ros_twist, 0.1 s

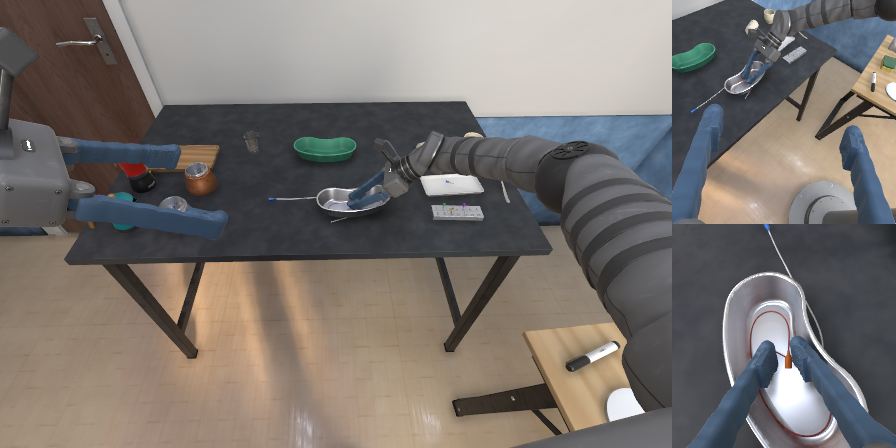R 716 -191 27, 24 67 -70, 94 -34 0, 15. L 412 96 390, 37 -73 -58, -90 -42 -4, 124. Camera 97 -15 645, 66 -13 -74, -20 -98 0

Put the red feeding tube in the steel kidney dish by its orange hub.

right_twist: {linear: {x: -0.003, y: -0.015, z: 0.080}, angular: {x: 0.00, y: 0.00, z: 0.00}}
right_gripper: {position: 0.015}
left_twist: {linear: {x: 0.000, y: 0.000, z: 0.000}, angular: {x: 0.00, y: 0.00, z: 0.00}}
left_gripper: {position: 0.124}
